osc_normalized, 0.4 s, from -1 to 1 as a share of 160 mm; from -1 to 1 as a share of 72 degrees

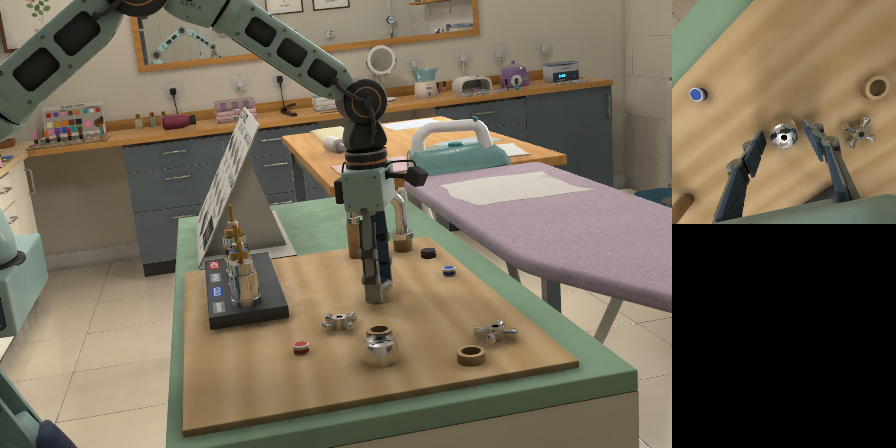R 616 -3 42, 1 0 -100, -44 -90 0, 66. Base. Camera 365 -1171 436, 16 96 -24, 98 -19 -10

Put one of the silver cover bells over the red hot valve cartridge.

[0.000, -0.001, -0.003, 0.000, 0.000, 0.000, 0.47, 0.000, 0.000, 0.000]
